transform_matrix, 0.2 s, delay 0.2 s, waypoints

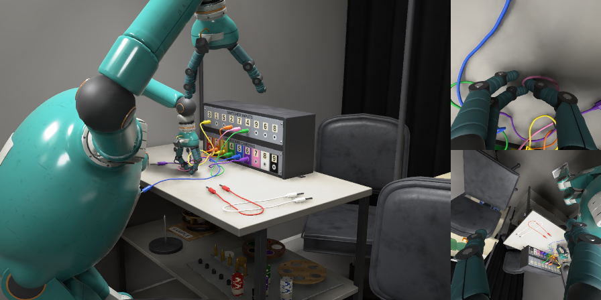R 280 -402 392, 25 25 -94, -83 55 -7, 126, tips 0 -75 146, 12 74 147, -12 74 147. L 381 334 18, 3 3 -100, -66 75 0, 0, tips 0 6 140, 12 -19 146, -12 -2 140. Base. Camera -17 -1315 490, 30 92 -23, 95 -31 0
right matrix: -0.502 -0.829 0.245 0.280 -0.795 0.555 0.246 -0.402 -0.340 -0.072 -0.938 0.392; gripper: 0.126; thumb: 0.000 -0.075 0.146; index: 0.012 0.074 0.147; middle: -0.012 0.074 0.147
left matrix: -0.752 -0.659 0.026 0.381 -0.658 0.752 0.028 0.334 -0.038 0.004 -0.999 0.018; gripper: 0.000; thumb: 0.000 0.006 0.140; index: 0.012 -0.019 0.146; middle: -0.012 -0.002 0.140
base: 0.000 0.000 0.000

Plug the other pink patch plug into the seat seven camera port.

right matrix: -0.510 -0.823 0.248 0.280 -0.791 0.562 0.240 -0.402 -0.337 -0.074 -0.938 0.392
left matrix: -0.747 -0.665 0.025 0.382 -0.664 0.747 0.026 0.335 -0.036 0.003 -0.999 0.029; gripper: 0.039; thumb: 0.000 0.026 0.145; index: 0.012 -0.021 0.146; middle: -0.012 -0.026 0.147
